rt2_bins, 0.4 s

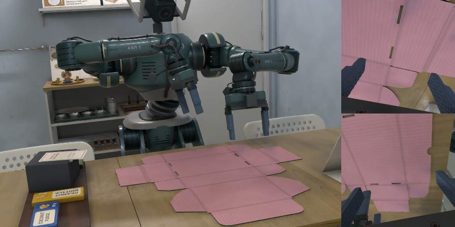R 432 8 154, 15 23 -96, -98 -8 -17, 110. L 536 149 86, 22 -1 -97, -1 100 -1, 96. Base. Camera 1561 -309 398, -95 21 -21, 23 97 -6

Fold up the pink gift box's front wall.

0 118 112 119 96 144 113 0 128 128 128 128 128 128 32 128 128 128
